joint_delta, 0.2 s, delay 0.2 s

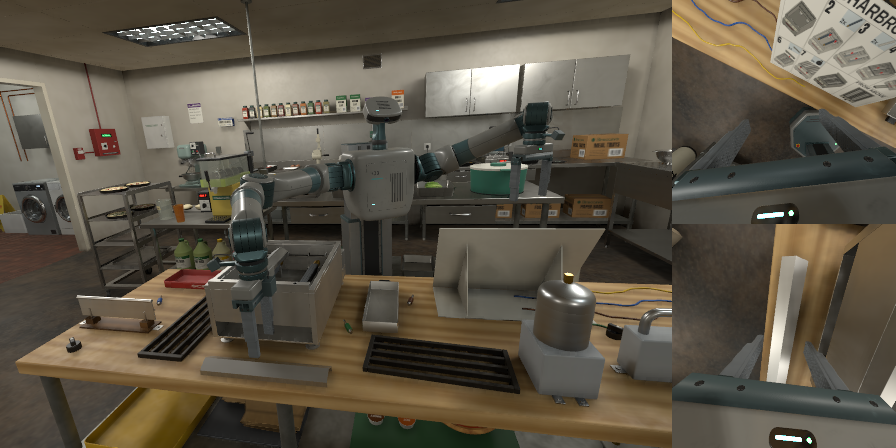R joints 96 52 -107 50 -79 83 -64, 695 -609 92, 0 0 -100, -88 48 0, 76. L joints 129 51 -113 106 -65 92 -124, 546 318 311, 0 0 -100, 10 -99 0, 128. Torso joints 655. Base. Camera 1389 -623 553, -92 28 -27, 31 95 -6

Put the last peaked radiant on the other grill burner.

R436490507480503445491500 B500500500
